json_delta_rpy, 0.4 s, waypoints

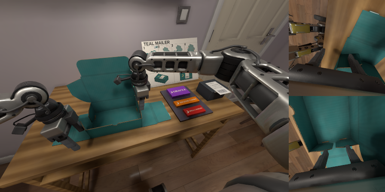R 460 -105 82, 2 1 -100, 100 1 2, 56. L 374 162 56, -14 -17 -98, 99 1 -14, 74. Base. Head -17 41. Camera 119 -24 434, 72 -22 -66, -29 -96 0

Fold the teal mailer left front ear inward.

{"right": {"position": {"x": -2.6, "y": -0.9, "z": -9.8}, "rotation": {"roll": -0.4, "pitch": 1.0, "yaw": 0.3}, "grip": 0.52}, "left": {"position": {"x": 6.2, "y": -38.6, "z": -2.3}, "rotation": {"roll": 0.0, "pitch": -5.3, "yaw": 0.2}, "grip": 0.72}, "head": {"pan": 0.1, "tilt": 0.0}}
